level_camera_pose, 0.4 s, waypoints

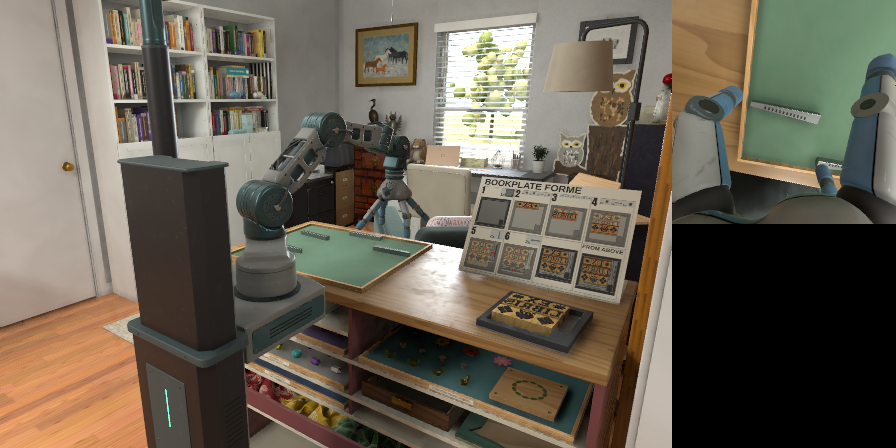R 186 403 1471, 1 100 0, -39 0 92, 144, tips 0 -82 158, 124 0 138, 0 82 157, -124 0 139. Base. Camera 500, 0 26 97, 100 1 0
R547601618501600500461500592144t500500500i500500500m500500500r500500500 B500500500

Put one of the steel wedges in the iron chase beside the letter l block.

R532604648501600501428500570144t500501500i499500501r499500500
